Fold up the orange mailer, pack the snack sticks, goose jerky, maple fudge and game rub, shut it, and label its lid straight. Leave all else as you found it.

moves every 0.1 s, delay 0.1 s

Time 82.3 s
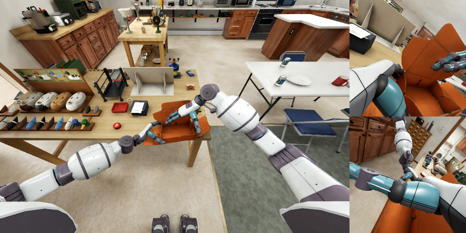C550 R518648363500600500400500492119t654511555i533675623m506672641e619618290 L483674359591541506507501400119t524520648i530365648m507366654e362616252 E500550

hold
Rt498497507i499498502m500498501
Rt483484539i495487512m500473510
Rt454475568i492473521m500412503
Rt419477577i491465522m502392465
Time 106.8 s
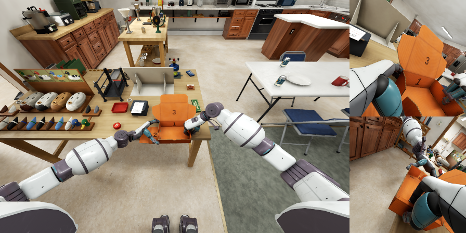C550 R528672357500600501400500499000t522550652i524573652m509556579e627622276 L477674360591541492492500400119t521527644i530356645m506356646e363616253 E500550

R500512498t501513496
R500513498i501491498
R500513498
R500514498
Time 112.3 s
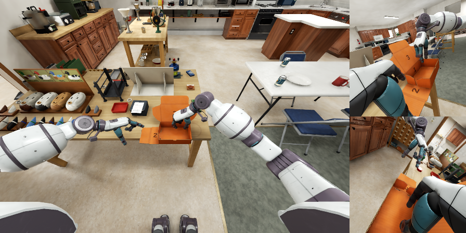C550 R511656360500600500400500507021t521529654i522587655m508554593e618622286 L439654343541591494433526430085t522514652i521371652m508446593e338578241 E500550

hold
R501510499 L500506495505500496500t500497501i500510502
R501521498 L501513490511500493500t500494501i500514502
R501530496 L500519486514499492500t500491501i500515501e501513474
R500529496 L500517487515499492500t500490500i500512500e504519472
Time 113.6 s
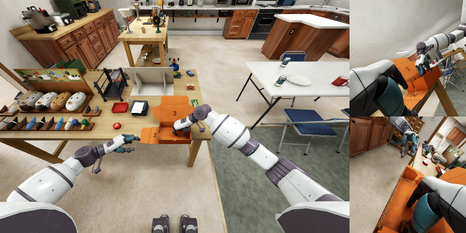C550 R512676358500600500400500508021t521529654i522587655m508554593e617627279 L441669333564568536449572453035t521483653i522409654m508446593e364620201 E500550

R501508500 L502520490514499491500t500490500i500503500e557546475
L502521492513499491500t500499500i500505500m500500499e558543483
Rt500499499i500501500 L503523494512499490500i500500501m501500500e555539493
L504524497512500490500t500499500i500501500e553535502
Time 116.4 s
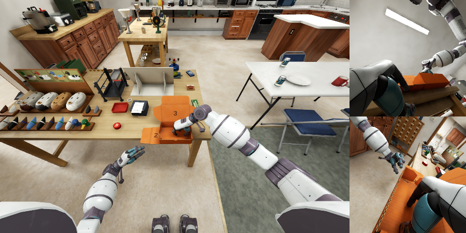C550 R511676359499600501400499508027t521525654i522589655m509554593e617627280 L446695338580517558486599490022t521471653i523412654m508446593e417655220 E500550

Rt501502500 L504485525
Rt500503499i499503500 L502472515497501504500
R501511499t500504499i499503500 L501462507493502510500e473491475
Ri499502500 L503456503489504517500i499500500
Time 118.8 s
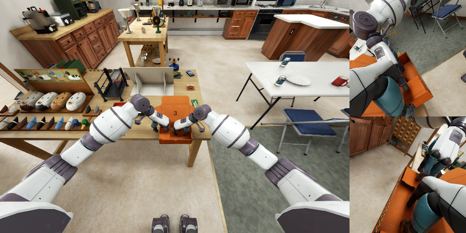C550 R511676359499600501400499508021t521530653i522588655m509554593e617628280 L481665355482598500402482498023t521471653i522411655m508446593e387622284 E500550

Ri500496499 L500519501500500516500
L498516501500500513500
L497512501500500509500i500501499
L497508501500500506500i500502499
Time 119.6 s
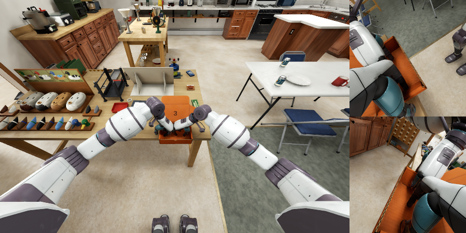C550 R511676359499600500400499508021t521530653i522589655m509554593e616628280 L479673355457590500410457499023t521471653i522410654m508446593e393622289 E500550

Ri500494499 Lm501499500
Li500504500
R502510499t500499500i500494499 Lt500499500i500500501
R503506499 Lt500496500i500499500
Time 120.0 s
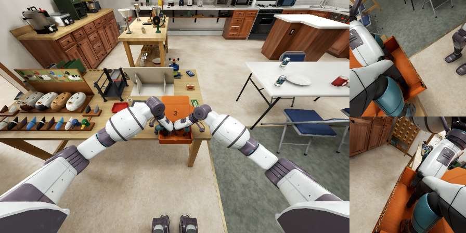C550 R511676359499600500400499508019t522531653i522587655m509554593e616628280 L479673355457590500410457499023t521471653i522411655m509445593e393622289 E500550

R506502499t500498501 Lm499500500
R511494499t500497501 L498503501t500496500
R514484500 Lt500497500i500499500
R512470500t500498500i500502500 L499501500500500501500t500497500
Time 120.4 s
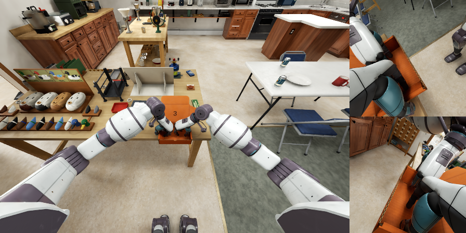C550 R515673357500600500400500508018t522530654i523583654m509554593e619626279 L479673354457590499410457499020t522467653i522408654m508445593e393622289 E500550

R510461500i499504501 Lt500497500
R513460498500498500500t500497500 Lt500497500i499500500
R519467495499496500500 Lt500497500i500499500
R529485491499494500500t500500499 L500503499
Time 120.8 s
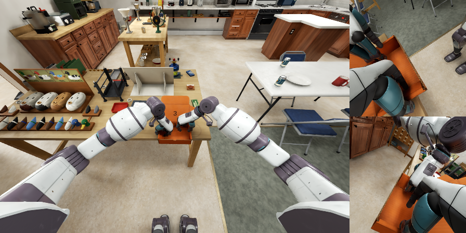C550 R519659358500600501400500506022t521528654i522587655m509554593e623622281 L479673355456590500410456499018t522464653i522407654m508445593e393622289 E500550

R534501489499493500500t500501500 Lt500499500i501504500
R527518491 Lt500497499i500507499m500501498
R513528496499498500500 Lt500496498i500507499m500501497
R502529499 Lt500494498i500507499m500500496
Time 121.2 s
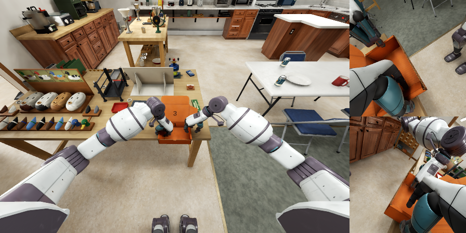C550 R530662354500600501400500499022t522529653i522587655m509554593e631618276 L478673355456590500410456499015t522463653i522409654m508446591e392622289 E500550

R499522500 Lt501493499i501506500m500500497
R500512500 Li501506500m500500497
R501506499 Lt501493499i501507499m500500497
Lt500491498i501510498
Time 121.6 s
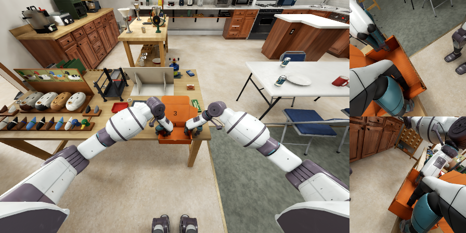C550 R530668354500600500400500499021t522529654i522587655m509554593e630620274 L479673355457590500410457499012t522461653i522411655m508446587e393622289 E500550

Lt500490497i501511498m500500498
R499501500 Lt500489497i501511498
Lt501489497i502512498m500500498
Lt501488497i502513498
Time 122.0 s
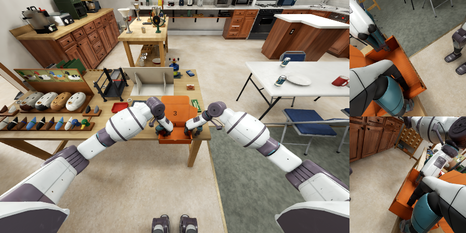C550 R530668354500600500400500499021t522529654i522587655m509554593e630620274 L479673355457590500410457499011t522459652i522412654m508446585e393622289 E500550

hold
Lt501487496i502514497m500499499
R499501500 Lt501486496i502515497m500499498
Lt501485495i502517496
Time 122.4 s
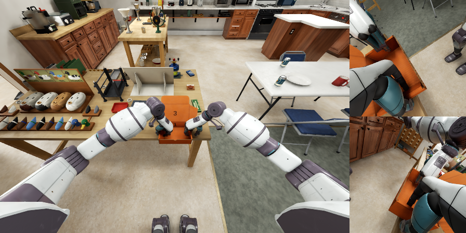C550 R530668354500600500400500499021t522529654i522587655m509554593e630620274 L479673355457590500410457499009t522458652i522413654m508445583e393622289 E500550

hold
Lt501484495i502517496m500500499
hold
Lt501484495i502516496m500500498
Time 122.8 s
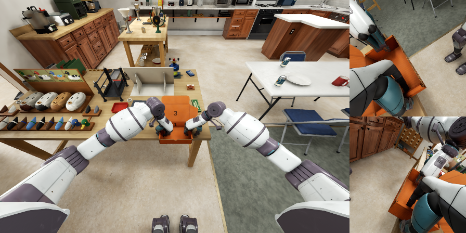C550 R530668354500600500400500499021t522529654i522587655m509554593e630620274 L479673354457590499410457499003t522454651i523418654m508445581e393622289 E500550

Lt502484495i503517495
Lt502484495i503517495
Lm500500499
R500500500 Lt501486495i502515496
hold
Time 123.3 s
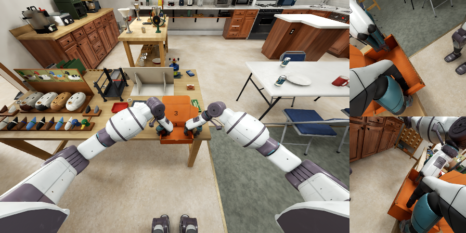C550 R530668354500600500400500499021t522529654i522587655m509554593e630620274 L479673354457590499410457499000t523450651i524422653m508445579e393622289 E500550

Lt501485495i502516495
Lt502484495
hold
L500500500500500500500
L499499500500500493500t502484494i503517495m500499499
L497498500500500486500
R500500500 L495497500500500481500
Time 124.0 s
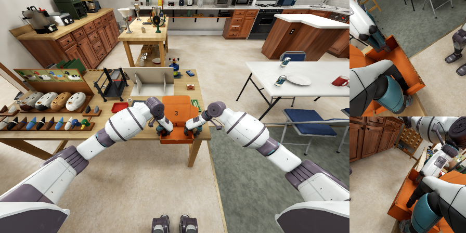C550 R530668354500600500400500499021t522529654i522587655m509554593e630620274 L479673354463593499407463499000t523449651i524422653m508444579e389622285 E500550

L495496500501500479500i503518494
L496497500501500478500
L496499500500500479500
L498500500500500486500
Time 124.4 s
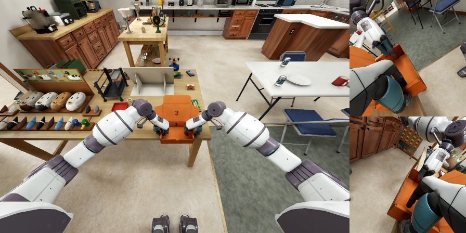C550 R530668354500600500400500499021t522529654i522587655m509554593e630620274 L479672354491600500400491499000t523447650i524423653m508444578e383624275 E500550

L499500500500500494500
hold
hold
L500501500
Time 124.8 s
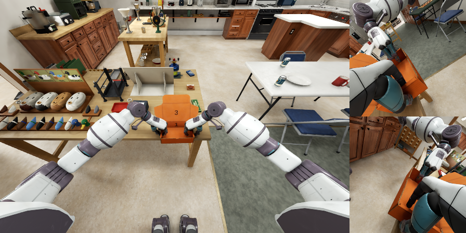C550 R530668354500600500400500499021t522529654i522587655m509554593e630620274 L478672354500600500400500499000t523447650i524423653m508444578e382625273 E500550

hold
hold
L500500498
hold
hold
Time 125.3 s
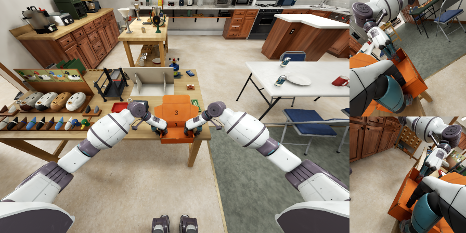C550 R530668354500600500400500499021t522529654i522587655m509554593e630620274 L478672354500600500400500499000t523447650i524423653m508444578e382625273 E500550

hold
L500504500t502488496i502517494
L501507500t502490497i502515495
L501509500t502491497i502514495
L500507500t502491497i502512496
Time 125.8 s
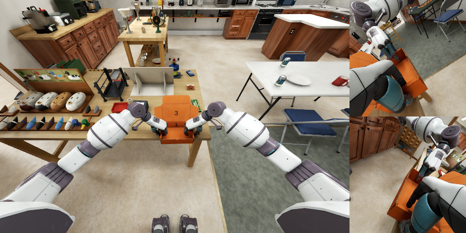C550 R530668354500600500400500499021t522529654i522587655m509554593e630620274 L479673354500600500400500499000t524448651i524424653m508444578e382625272 E500550

L500507500
L499509500i501511497
L499509500t501491497i501510497
L499510500t499489496
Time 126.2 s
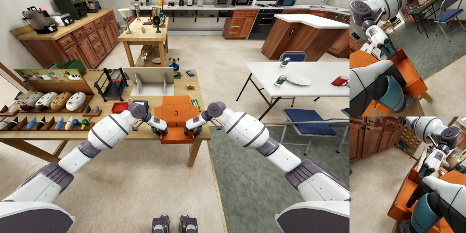C550 R530669354500600500400500499021t522529654i522587655m509554593e630620275 L479674355500600501400500499000t524449651i524424653m508443577e382625273 E500550

L499512500
L499513500t499490496
hold
hold
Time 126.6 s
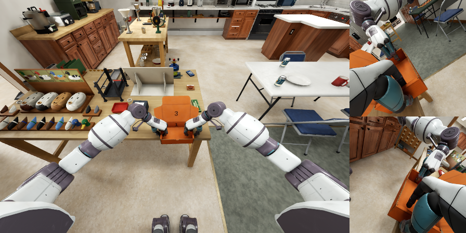C550 R530669354500600500400500499021t522529654i522587655m509554593e630620275 L479674355500600501400500499000t523450651i524425653m508443576e382626273 E500550

hold
hold
hold
R502500502t500504500i501495500 L499509500t500490497i501507498
R504500502t500506500i501493500 L501506499t500492498i501505499
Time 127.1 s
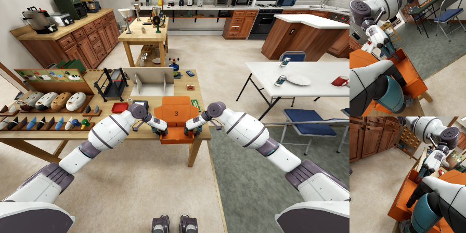C550 R530669354500600500400500499021t522529654i522587655m509554593e630620275 L479675355500600501400500499000t523450651i524425653m508443576e382626273 E500550

R505501502500499500500t500506500i501493500 L502504499499499500500t499493498i500504499
R505500502t500505500i501493500 L503501499t499493498
Rt500505500i501493500 L504499499t499493498i500503499
Rt500505500i501493500 L505497499t500494498
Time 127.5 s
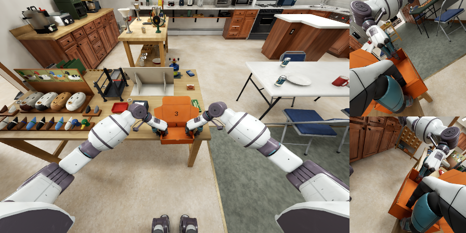C550 R532669354500600500400500498010t522536654i524578655m509554593e631619274 L480674354500600500400500498000t523450652i524425653m508444577e383626272 E500550

Rt500505500i501493500 L503497500t500494498
Rt499502500i500494500
Rt499500500i500493500
R499502499t499503499i500496499
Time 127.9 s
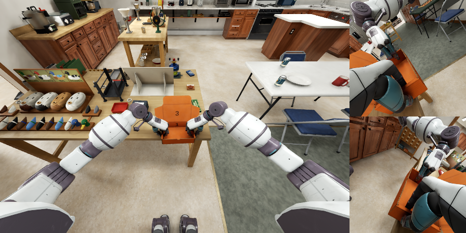C550 R532668354500600500400500498003t522539654i524570656m509554593e631619274 L481673354500600500400500498000t523450652i524424653m508444578e383626273 E500550

Rt500507498i501495498m500500499 Lt500495498
Rt501511497i501493496m500499496
Rt501512497i501495497
Rm500500496
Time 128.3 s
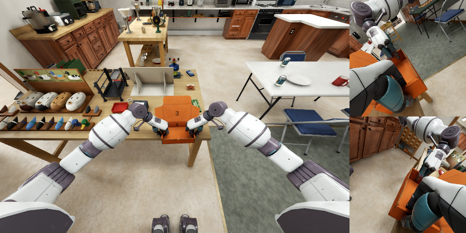C550 R532669354500600500400500498000t521540653i525566655m509554590e631619274 L481673354500600500400500498000t523450652i524424653m508444578e383626273 E500550

R500501500i501493497m500500496 Li500503500
R500501506t501509498m500500496 L501500506
R500501513 L501500514
R499501524500501500500m500500496 L501500525t500494499i500504499
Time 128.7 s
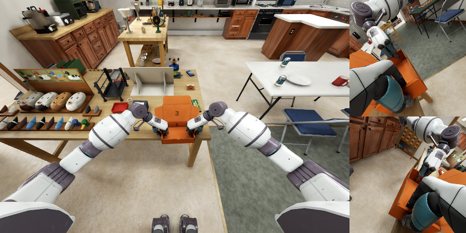C550 R532669356500600500400500498000t521542653i525567654m509554585e630619276 L481673355500600500400500498000t523451652i524424654m508444578e384626275 E500550

R499501531 L500501532500501500500
R499501536500501500500m500500496 L500500537t500493498
R500501537500501500500 L500500538500501500500t500492498
R500501534m500501497 L501500535500501500500i501504499
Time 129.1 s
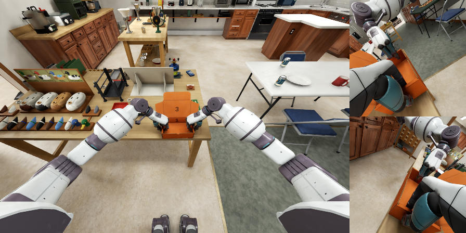C550 R532669368500600500400500499000t521542653i525567654m509554581e624619283 L480673368500600500400500499000t523450652i524424654m508444578e390624283 E500550

R499500529 L501500531
R499500522501501500500 L500500524i501505499
R499500516 L500500517
R500500509 L501500509
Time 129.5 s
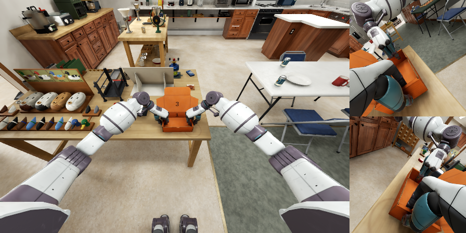C550 R532669379500600500400500500000t521542653i525567654m509555579e619618289 L480673379500600500400500500000t523450653i524424654m508444578e396622290 E500550

hold
Lt501493498
L500500500500501500500
L500500500
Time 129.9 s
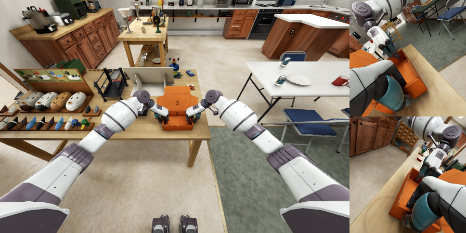C550 R532669380500600500400500500000t521542653i525567654m509555579e618618290 L480673381500600500400500500000t523450653i524424654m508444578e396622291 E500550

hold
Rt501506498i501495498m500501500 Lt500495498i500504499
Rt500502500i500499500m500501500 Lt500499500i500501500
Rt500499500i500501500m500499500 Lt500501500i500499500
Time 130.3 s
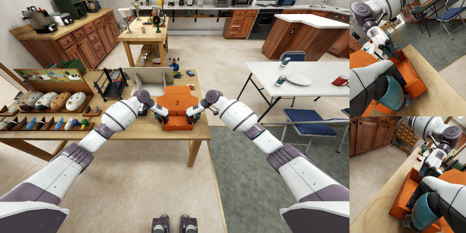C550 R532669380500600501400500500000t521541653i525567655m509556579e618618290 L480673381500600500400500501000t523451653i524424654m508444578e396622291 E500550

Rm500499500
Rt500499500i500501500 Li500499500
Ri500501500 Lt500501500i500499500
Rt500497500i499503500 Lt500503500i499497500
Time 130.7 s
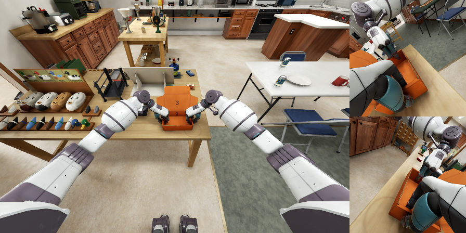C550 R532669380500600501400500500002t521539654i525569655m509555579e618618290 L480673381500600500400500501000t523452653i524423654m508444578e396622291 E500550

Rt501493500i499509500m500499503 Lt500511500i499492500m500500502
Rt500492499i498511500m500499509 Lt499513500m500503506
Rt500496500i499509500 Lm500501507
Rt500501500m500500504 Li500499501m500500507
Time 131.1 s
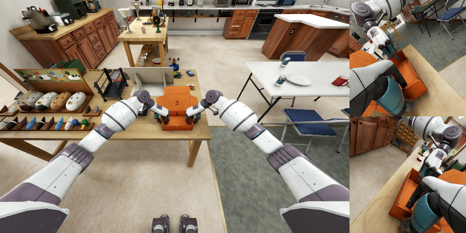C550 R532669380500600501400500500014t521532653i523579655m509553587e618618290 L480673381500600500400500501014t522464653i523415654m508446583e396622291 E500550

Ri500502500m500500503 Li500501501m500500508
R500499500m500500503 L500499500i500502500m500500507
R501494500500501500500 L501493499500499500500i500503500m500501505
R502486499m500500503 L501486498m500499504
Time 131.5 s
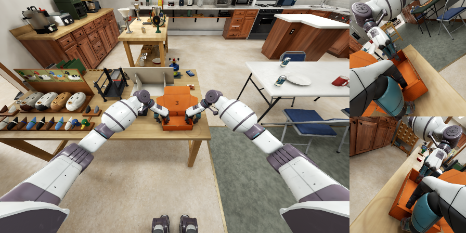C550 R532668380500600500400500501012t522535653i523581655m509553590e619618290 L481672381500600500400500500015t522466653i523416655m509446591e396622291 E500550

R504475498500502500500m500501503 L502474497500498500500
R508467495500504500500 L500464495500495500500
R519462490499512500500 L490458490500489500500
R529462485499519500500 L478456485500483500500
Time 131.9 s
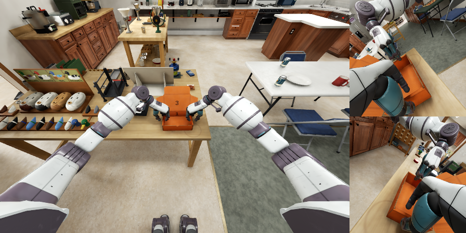C550 R535656378500600500400500508013t522535653i523581655m509554593e624615288 L480659379500600500400500492015t522466653i523417655m509445593e391619290 E500550

R535465482500522500500 L468460482500478500500
R534469482500522500500 L465466482500476500500
R530474485500520500500 L467474484500478500500
R524479489500516500500 L473479488500482499500
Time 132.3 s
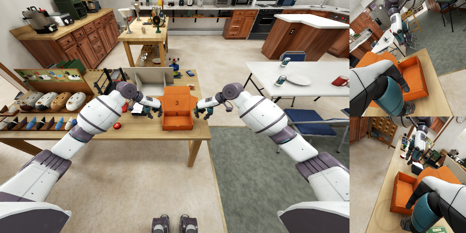C550 R549643372500600501407500538013t522535653i523581655m509554593e639609276 L467645373500600501407500462015t522466653i523417655m509445593e377616279 E500550

R518486492499512500500 L480484492499487499500
R513490495499509500500 L486489494499491500500
R507495498 L492494497
R503498500
